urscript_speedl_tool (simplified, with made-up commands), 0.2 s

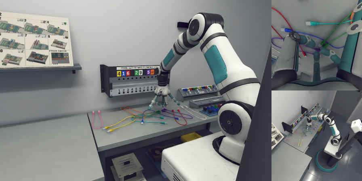R 192 373 931, 6 100 2, -28 0 96, 22, tips 0 -19 133, 112 -37 130, 11 15 133, -11 15 133, -110 -36 132. Base. Camera 1308, 0 27 96, 100 -2 0

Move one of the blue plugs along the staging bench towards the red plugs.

speedl(in_tool([0.055, 0.018, 0.022, -0.05, 0.10, -0.68]), a=5)
rq_move(220)
set_thumb([0.000, 0.000, 0.000])
set_index([0.005, -0.001, -0.005])
set_middle([0.000, 0.000, 0.000])
set_ring([0.000, 0.000, 0.000])
set_little([0.000, 0.000, 0.000])
set_base([0.000, 0.000, 0.00])
